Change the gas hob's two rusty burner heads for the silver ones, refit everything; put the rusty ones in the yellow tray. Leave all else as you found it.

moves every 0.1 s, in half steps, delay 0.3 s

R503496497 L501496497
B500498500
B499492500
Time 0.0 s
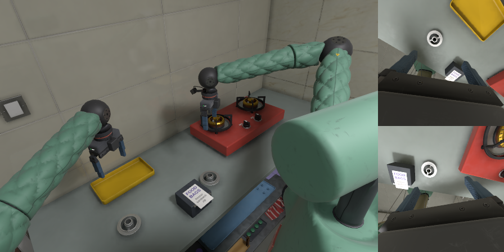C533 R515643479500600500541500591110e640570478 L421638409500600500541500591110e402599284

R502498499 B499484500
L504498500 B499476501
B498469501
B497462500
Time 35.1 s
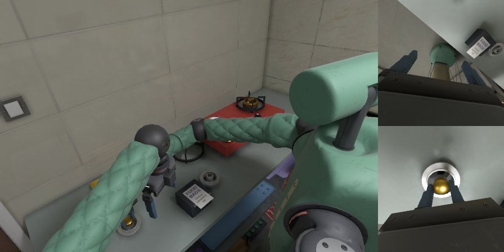C533 R422707398500600500558500582037e505660493 L472638366500600500540500592110e434602249

R504496499498500501534
hold
R503496501
hold
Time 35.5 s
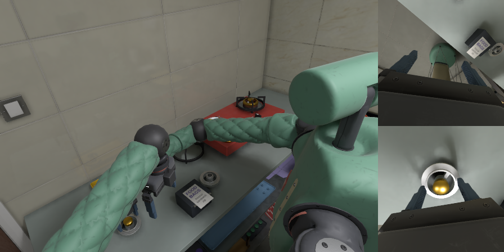C533 R422707398500600500558500582081e505660493 L472638366500600500540500592110e434602249

R503506501
R502522499
R502530499
R503526501e499510492
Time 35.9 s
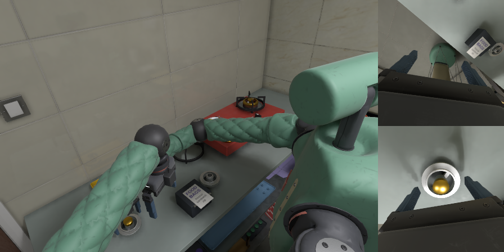C533 R422707398500600499558501582110e505660493 L472638366500600500540500592110e434602249

R503514501
R503504501
hold
hold
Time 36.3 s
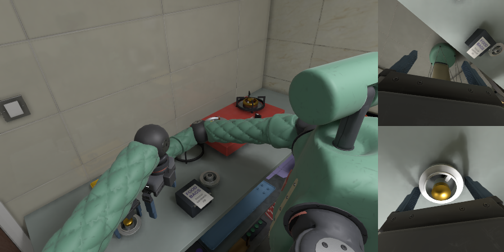C533 R422713398500600499558500582110e506663493 L472638366500600500540500592110e434602249

R501496502500500500460
R501496502500500500460
R502496499500500500460
R502496499500500500490
R503482501501500502490
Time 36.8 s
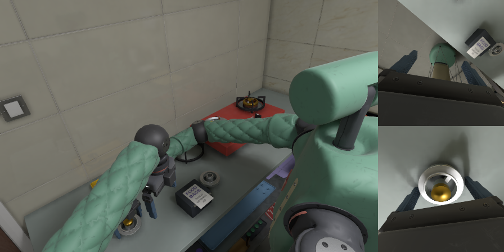C533 R422714398500600499558500582110e506663493 L472638366500600500540500592110e434602249

R503456501501500502490
R513438517500498500500
R532436541500496500500
R550444567500494500500
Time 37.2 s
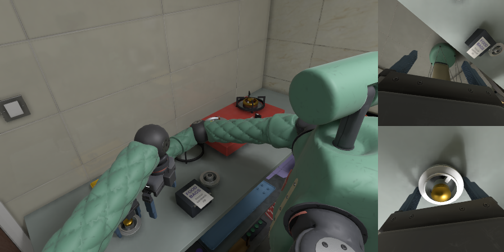C533 R422713398500600500558500582099e506662493 L472638366500600500540500592110e434602249

R561462582499492498500e555482567
R563474589499490498500e565482572
R564478591500490500500e571484570
R563478588500490500500e573488564
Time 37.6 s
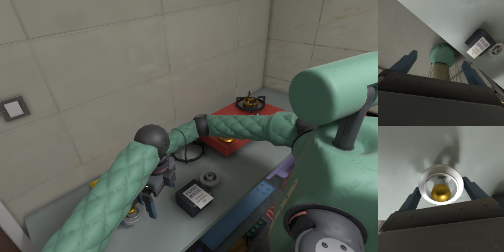C533 R426702404499600500556501583099e510657501 L472638366500600500540500592110e434602250

R566478591501490497500e578486565
R564478587501492497500e577486559
R563478589500492500500e583484557
R563478589500490500500e586482553
